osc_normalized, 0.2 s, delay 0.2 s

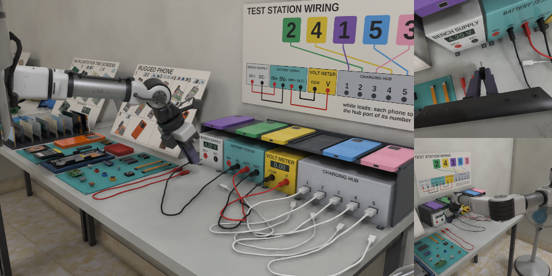R 870 65 55, 46 -18 -87, -36 -93 1, 11. Camera -11 -479 407, 84 47 -27, 49 -87 -1

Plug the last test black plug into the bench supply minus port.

[0.089, -0.031, -0.061, 0.006, -0.007, 0.031, 1.00]
